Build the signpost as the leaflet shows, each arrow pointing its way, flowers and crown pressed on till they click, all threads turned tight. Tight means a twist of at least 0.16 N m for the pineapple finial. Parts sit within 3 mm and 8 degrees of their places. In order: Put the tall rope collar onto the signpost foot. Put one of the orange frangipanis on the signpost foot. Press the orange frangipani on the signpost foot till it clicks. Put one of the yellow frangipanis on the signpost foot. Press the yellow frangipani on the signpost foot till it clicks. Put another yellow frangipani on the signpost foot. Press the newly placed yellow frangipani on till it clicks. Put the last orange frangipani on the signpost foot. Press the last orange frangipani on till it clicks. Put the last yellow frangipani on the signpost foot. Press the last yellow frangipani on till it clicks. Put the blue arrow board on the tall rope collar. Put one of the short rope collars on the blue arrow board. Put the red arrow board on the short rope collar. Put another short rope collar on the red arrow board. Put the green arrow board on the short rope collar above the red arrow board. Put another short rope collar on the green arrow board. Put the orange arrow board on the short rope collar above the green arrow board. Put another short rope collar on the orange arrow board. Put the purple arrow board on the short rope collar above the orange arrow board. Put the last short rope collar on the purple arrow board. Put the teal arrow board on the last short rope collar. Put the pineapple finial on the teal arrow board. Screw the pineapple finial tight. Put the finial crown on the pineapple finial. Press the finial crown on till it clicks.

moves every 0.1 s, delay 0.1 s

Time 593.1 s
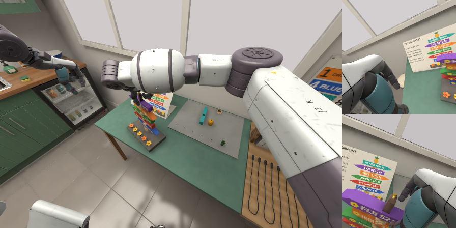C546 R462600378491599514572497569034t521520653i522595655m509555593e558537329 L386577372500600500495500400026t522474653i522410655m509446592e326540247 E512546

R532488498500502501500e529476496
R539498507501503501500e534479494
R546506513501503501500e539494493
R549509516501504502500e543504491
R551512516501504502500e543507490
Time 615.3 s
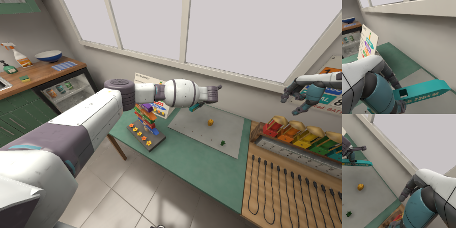C546 R624577340499600500509500600035t521520653i521596655m509554593e668534208 L547637414528593525565500424011t521464653i525420655m509445579e439569350 E512546

L464459495499519499500e437472498
L463460495499519499500e437474493
L462462495499519500500e438476489
L461463495500520500500e440476485
L460465495500520499500e440478481
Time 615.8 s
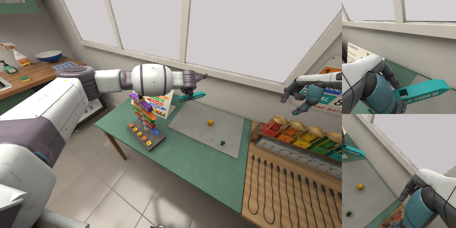C546 R624577340499600500509500600035t521520653i521596655m509554593e668534208 L529618411534593514538500407011t521464653i525420655m509445579e413558348 E512546

L459466495499519499500e442480478
L457468495499519499500e445482475
L456470495499519499500t506472490e447483471
L455471495500519500500e451484469
L454473494500519500500e454486468
